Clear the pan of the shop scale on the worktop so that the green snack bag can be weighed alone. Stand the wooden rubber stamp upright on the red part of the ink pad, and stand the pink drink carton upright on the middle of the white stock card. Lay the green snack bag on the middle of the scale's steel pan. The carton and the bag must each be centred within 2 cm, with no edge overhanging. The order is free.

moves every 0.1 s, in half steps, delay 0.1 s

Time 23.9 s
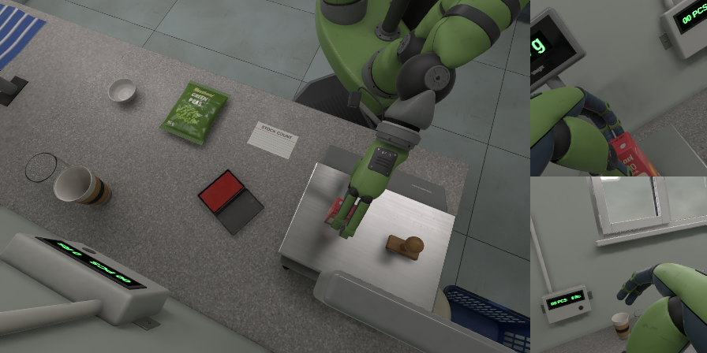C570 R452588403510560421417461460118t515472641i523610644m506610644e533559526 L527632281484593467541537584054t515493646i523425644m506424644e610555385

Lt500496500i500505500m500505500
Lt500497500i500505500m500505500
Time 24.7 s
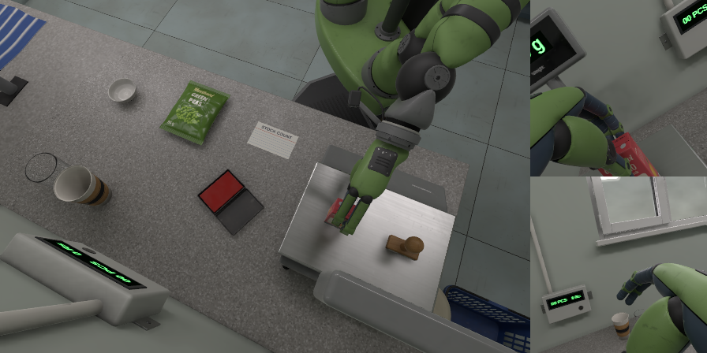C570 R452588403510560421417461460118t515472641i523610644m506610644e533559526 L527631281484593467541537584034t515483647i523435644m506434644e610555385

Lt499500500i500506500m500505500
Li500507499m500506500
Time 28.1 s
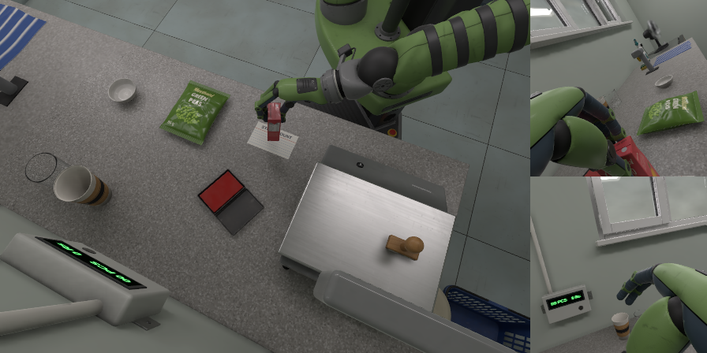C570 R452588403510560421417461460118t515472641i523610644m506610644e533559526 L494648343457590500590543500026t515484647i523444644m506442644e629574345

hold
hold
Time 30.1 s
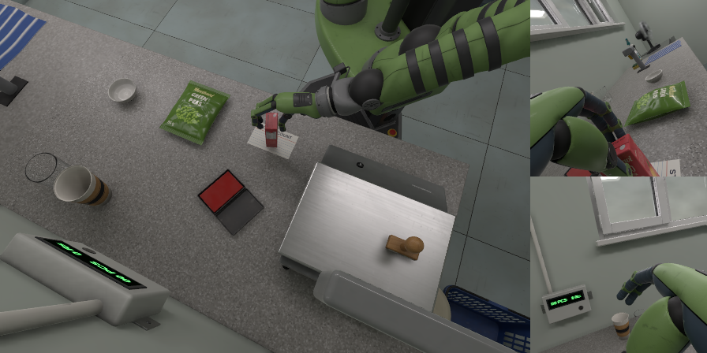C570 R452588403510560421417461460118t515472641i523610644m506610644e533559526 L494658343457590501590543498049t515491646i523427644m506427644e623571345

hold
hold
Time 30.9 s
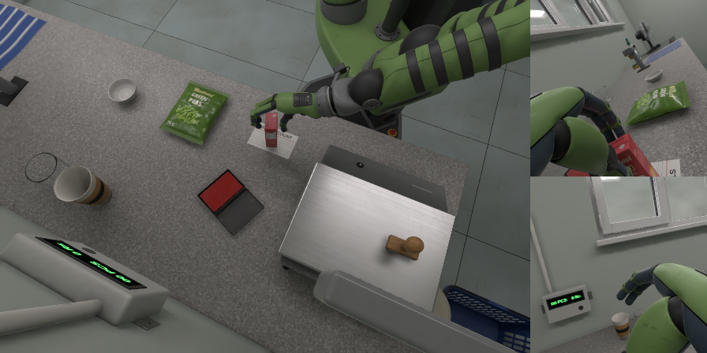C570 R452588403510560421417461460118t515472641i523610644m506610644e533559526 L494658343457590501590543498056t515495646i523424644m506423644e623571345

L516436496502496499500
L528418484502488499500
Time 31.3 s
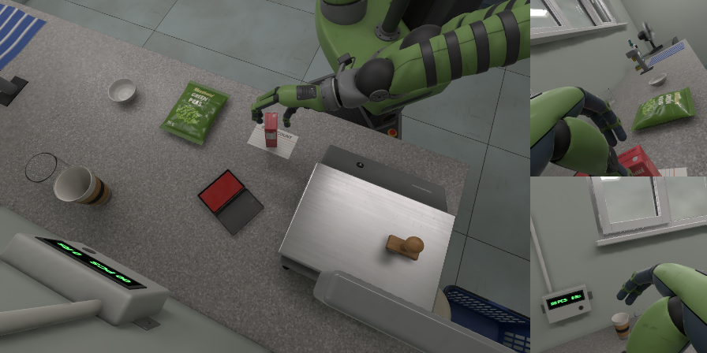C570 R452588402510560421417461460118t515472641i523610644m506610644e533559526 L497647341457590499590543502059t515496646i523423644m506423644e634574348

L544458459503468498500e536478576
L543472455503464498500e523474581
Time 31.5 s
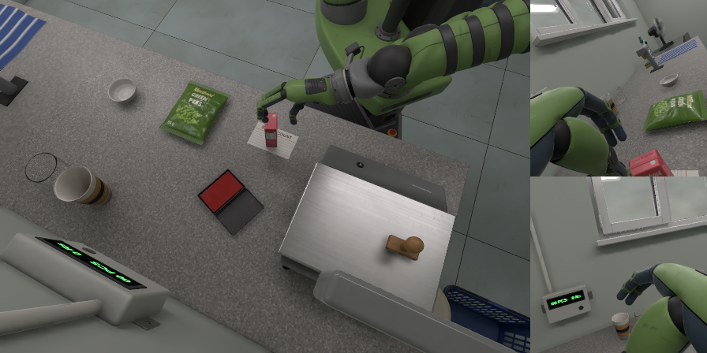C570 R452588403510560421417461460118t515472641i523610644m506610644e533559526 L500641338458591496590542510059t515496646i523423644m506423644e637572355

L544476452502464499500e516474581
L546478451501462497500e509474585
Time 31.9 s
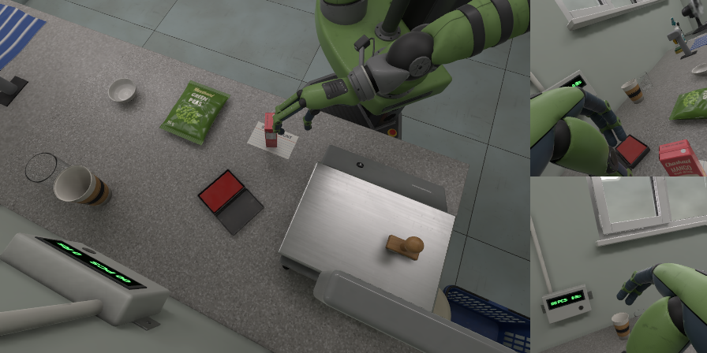C570 R452587403510560421417461460118t515472641i523610644m506610644e533559526 L507638330460591490586541529059t515496646i523423644m506423644e640569366

L555472439503454498500e492476587
L553472440503454498500e487480579
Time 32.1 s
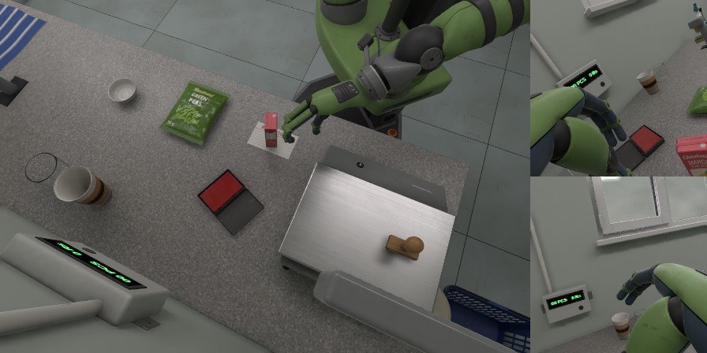C570 R452588403510560421417461460118t515472641i523610644m506610644e533559526 L513635323463592484581540543059t515496646i523423644m506423644e639565377

L553472440502456496500
L553472440502456496500
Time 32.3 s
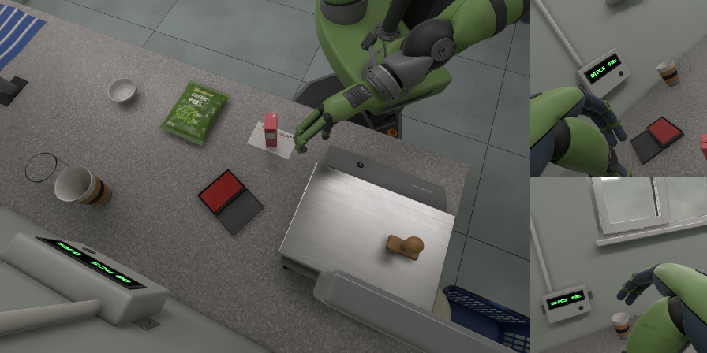C570 R452588403510560421417461460118t515472641i523610644m506610644e533559526 L518633317466592481574539555059t515496646i523423644m506423644e638564383

L555472439502456496500
L555472439502454496500
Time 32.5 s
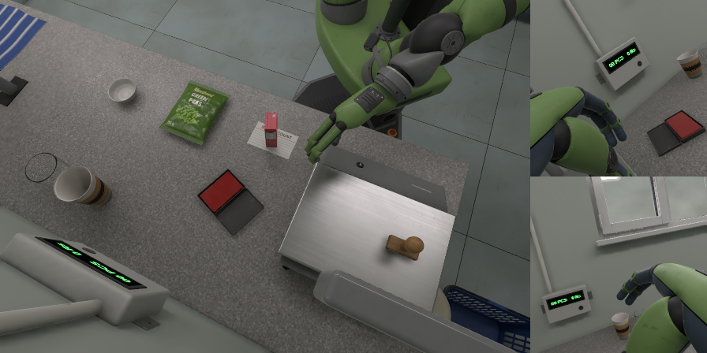C570 R452588403510560421417461460118t515472641i523610644m506610644e533559526 L523630311470593477566537565059t515496646i523423644m506423644e636563388

L553472440502454496500
L553472440501454497500
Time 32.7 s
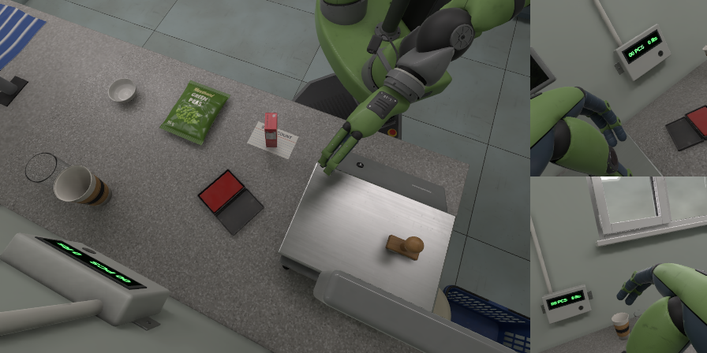C570 R452587403510560421417461460118t515472641i523610644m506610644e533559526 L527629307473593475559536572059t515496646i523423644m506423644e635562389

L552472438502454499500
L554472437502454496500
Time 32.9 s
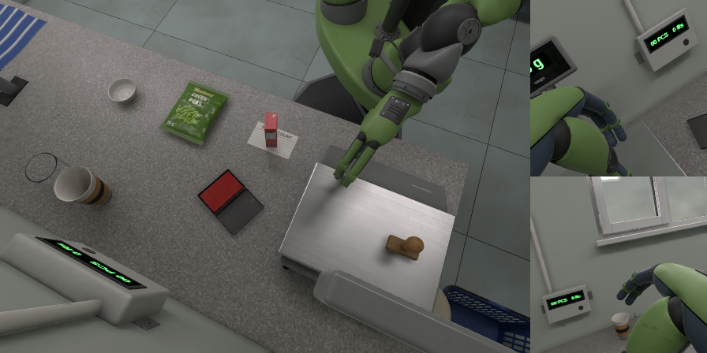C570 R452588403510560421417461460118t515472641i523610644m506610644e533559526 L533626300479594472546535582059t515496646i523423644m506423644e631561393

L552474438502456496500
L552474438502456496500
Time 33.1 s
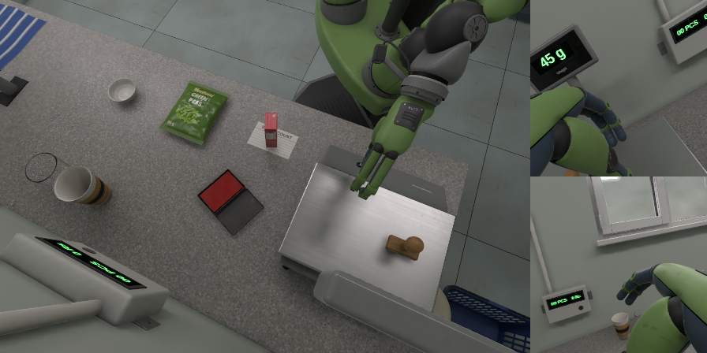C570 R452588403510560421417461460118t515472641i523610644m506610644e533559526 L538623294484594470534533588059t515496646i523423644m506423644e629559393

L552476438502456496500
L551478439502454496500
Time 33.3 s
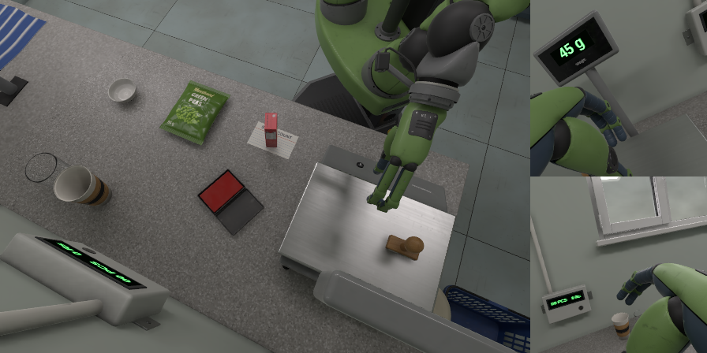C570 R452588403510560421417461460118t515472641i523610644m506610644e533559526 L543621288489595469522532592059t515496646i523423644m506423644e625559392

L549486440502454496500
L549492440502454496500
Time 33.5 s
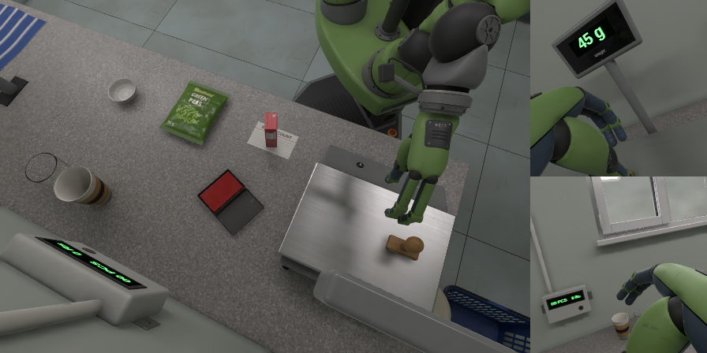C570 R452588403510560421417461460118t515472641i523610644m506610644e533559526 L548619283494595469509531595059t515496646i523423644m506423644e622558389

L545500442502456496500
L539510448501460497500
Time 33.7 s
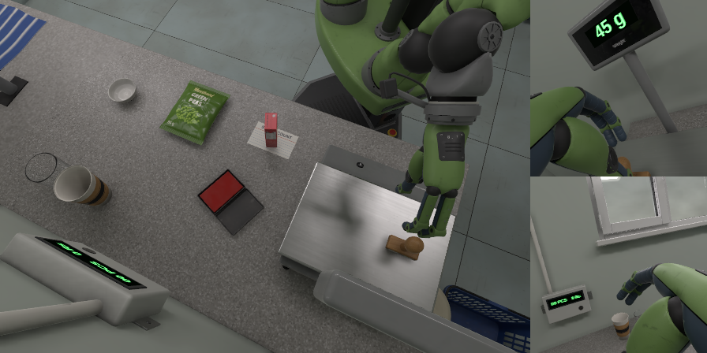C570 R452588403510560421417461460118t515472641i523610644m506610644e533559526 L553619277499595470496530595059t515496646i523423644m506423644e618557386

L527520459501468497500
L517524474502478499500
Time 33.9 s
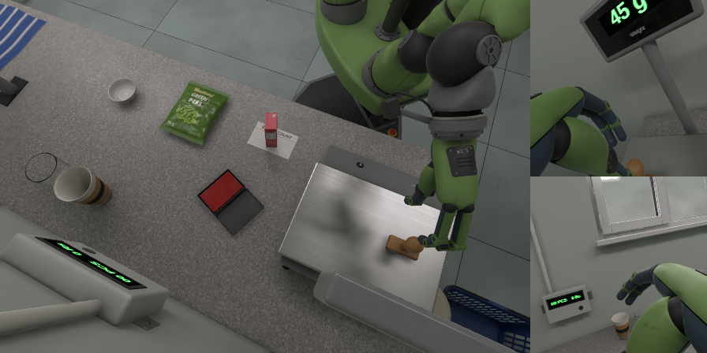C570 R452588403510560421417461460118t515472641i523610644m506610644e533559526 L556620274503596471487529595059t515496646i523423644m506423644e616557384

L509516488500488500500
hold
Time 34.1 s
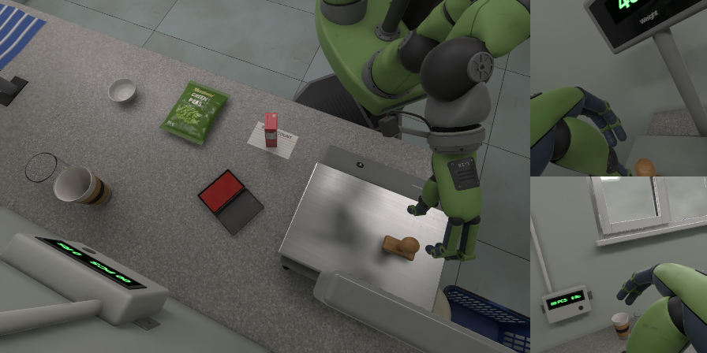C570 R452588402510560421417461460118t515472641i523610644m506610644e533559526 L558623270506596472478529593059t515496646i523423644m506423644e614557380

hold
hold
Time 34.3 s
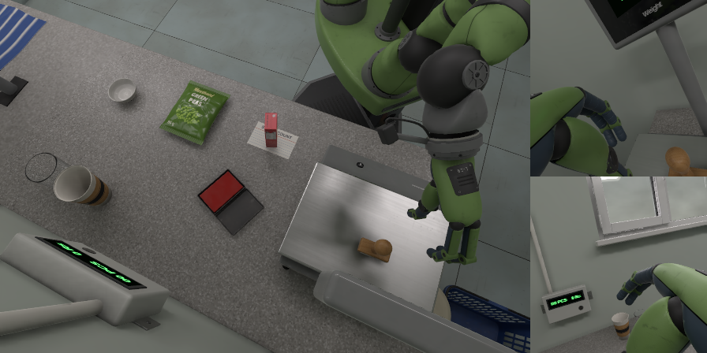C570 R452588403510560421417461460118t515472641i523610644m506610644e533559526 L558623270506596472477529593059t515496646i523423644m506423644e613557380

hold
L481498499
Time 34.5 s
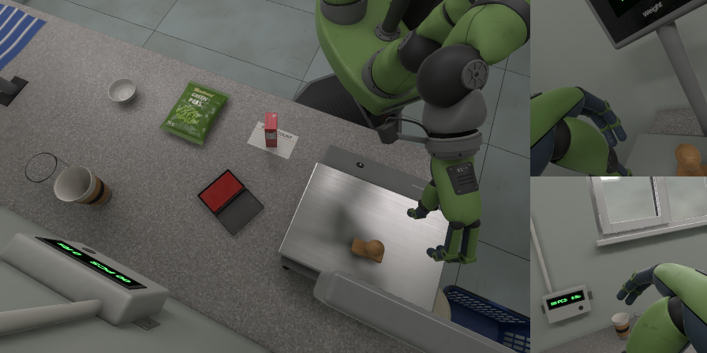C570 R452588403510560421417461460118t515472641i523610644m506610644e533559526 L558623270506596472477529593059t515496646i523423644m506423644e613557380

L460498498499500498500
L434498496
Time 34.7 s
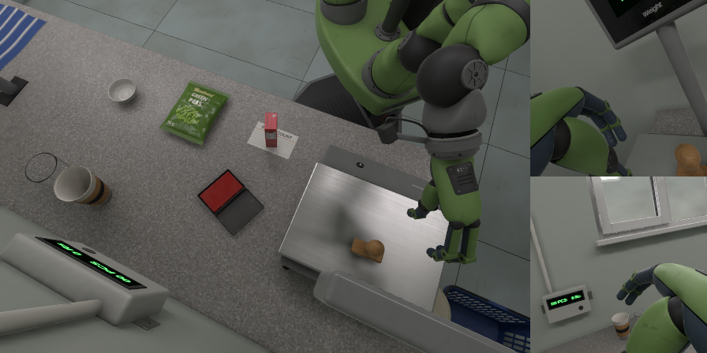C570 R452588403510560421417461460118t515472641i523610644m506610644e533559526 L557623270506596471477529593059t515496646i523423644m506423644e613557379

L422498496
L427496497
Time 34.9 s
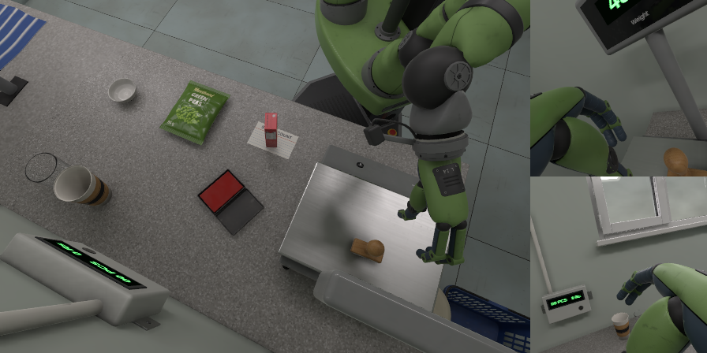C570 R452588403510560421417461460118t515472641i523610644m506610644e533559526 L550623269507595471477530593059t515496646i523423644m506423644e610557373

L443498498
L468498500
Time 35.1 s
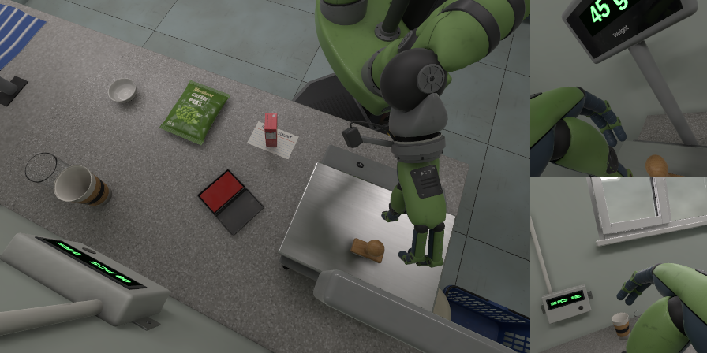C570 R452588402510560421417461460118t515472641i523610644m506610644e533559526 L544623269507596471477530593059t515496646i523423644m506423644e608558370

hold
hold
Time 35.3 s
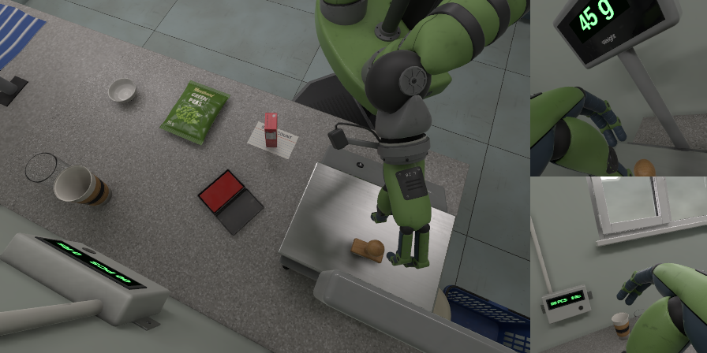C570 R452588402510560421417461460118t515472641i523610644m506610644e533559526 L541623269507596471477530593059t515496646i523423644m506423644e606558367

hold
hold
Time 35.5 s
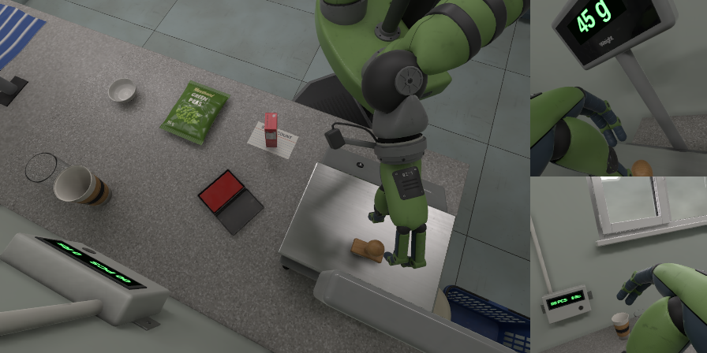C570 R452588403510560421417461460118t515472641i523610644m506610644e533559526 L540623269507595471477530593059t515496646i523423644m506423644e606558367

L502516496499500498500
L502534492
L502552487
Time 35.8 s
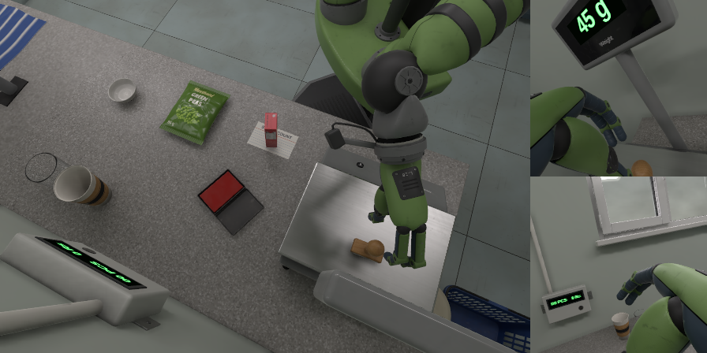C570 R452588403510560421417461460118t515472641i523610644m506610644e533559526 L540624268508595471477530593059t515496646i523423644m506423644e606559366

L504552486t500499500i500503500m500503500
L505548488t500497500i500505500m500505500
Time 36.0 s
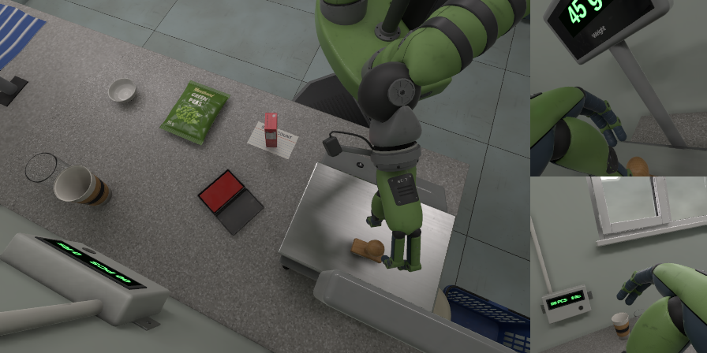C570 R452588403510560421417461460118t515472641i523610644m506610644e533559526 L540629267508595471478530593059t515496646i523423644m506423644e605559364

L504540491i500505500m500505500
L504526495t500497500
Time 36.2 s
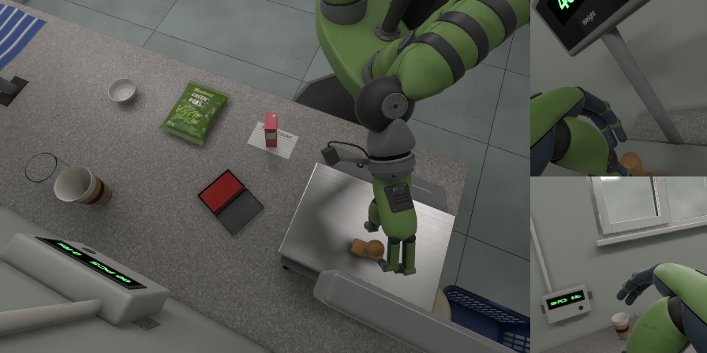C570 R452588402510560421417461460118t515472641i523610644m506610644e533559526 L540633266508595471478530593055t515495646i523425644m506425644e604559363

Lt500496500
Lt500499500i500502499m500501499
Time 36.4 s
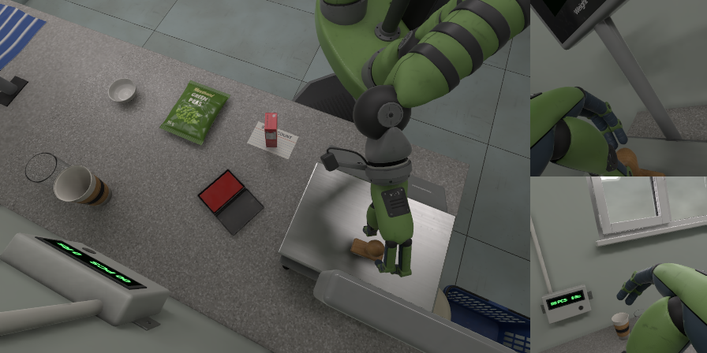C570 R452588402510560421417461460118t515472641i523610644m506610644e533559526 L540636265508595471478530593050t515493646i523428644m506428644e604560362

Lt500493501i499506499m500503499
Lt500498500i500501500m500501500
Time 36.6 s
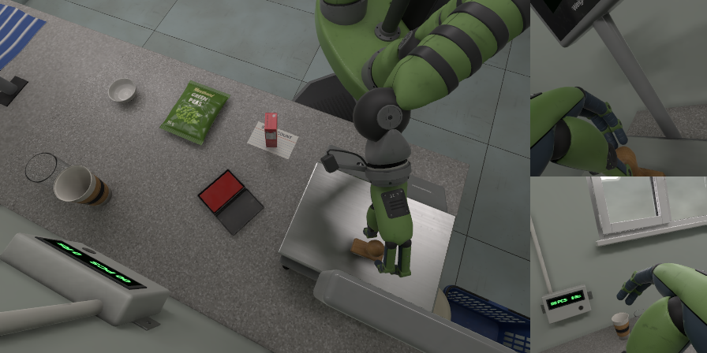C570 R452588402510560421417461460118t515472641i523610644m506610644e533559526 L541636265508595471478530593048t515491646i523428644m506428644e604560362

Lt500494501i500503500m500502500
Lt500498500i500502501m500504501
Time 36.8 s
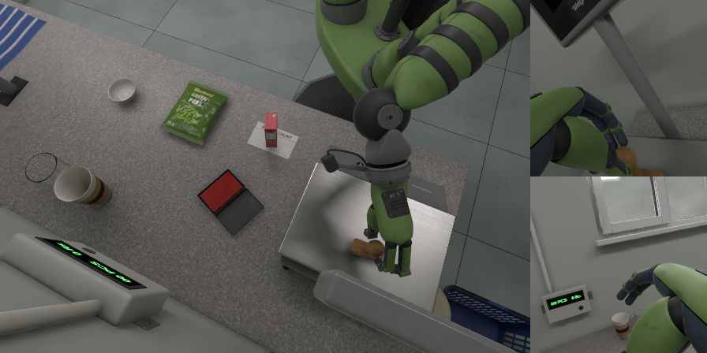C570 R452588402510560421417461460118t515472641i523610644m506610644e533559526 L541636265508595471478530593043t515488646i523431643m506430643e604560362

Lt500496500i500504500m500505500
Lt500497499i500504500m500505500
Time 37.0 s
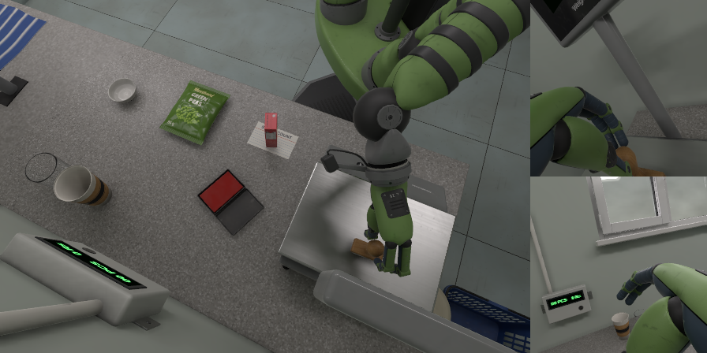C570 R452588402510560421417461460118t515472641i523610644m506610644e533559526 L541636265508595471478530593039t515486647i523433644m506432644e604560362

Lt500496500i500505500m500505500
Lt500495500m500505500
